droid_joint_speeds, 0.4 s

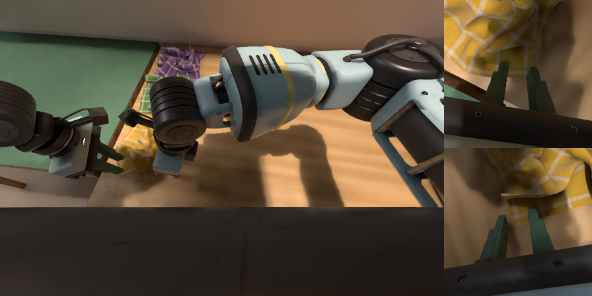R joints 117 4 -93 109 79 -72 22, 362 124 838, 3 30 -95, 99 -10 0, 27. L joints 108 76 -83 138 87 -75 -16, 363 260 835, 5 -24 -97, -98 -22 0, 26. Torso joints 340. Base. Head 0 62. Camera 200 0 1221, 47 0 -88, 0 -100 0

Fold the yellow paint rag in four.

[-0.04, 0.00, -0.03, -0.01, -0.03, 0.03, -0.06, 0.75, -0.08, 0.00, -0.01, 0.12, -0.20, 0.04, 0.57, 0.77, 0.000, 0.000, 0.000, 0.000, 0.00, 0.00]
